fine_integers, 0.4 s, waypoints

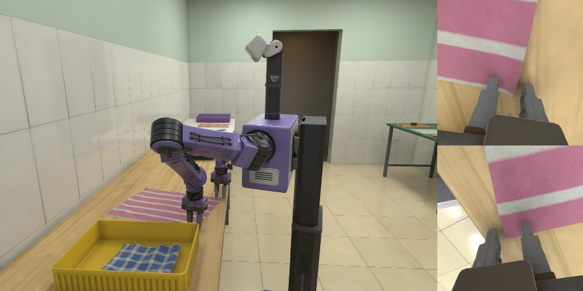R 322 -135 22, 4 0 -100, 100 0 4, 28. L 322 180 23, 4 0 -100, -100 0 -4, 29. Base. Camera -131 1124 616, 33 -91 -24, -94 -34 -1
32179,-13463,2176,22016,22027,475,2817,32151,18011,2293,-22061,22020,-467,2932,0,0,0

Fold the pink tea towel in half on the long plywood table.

32188,-13464,1191,21930,21957,596,2817,32138,18004,1295,-22061,22020,-318,2932,94,0,-5
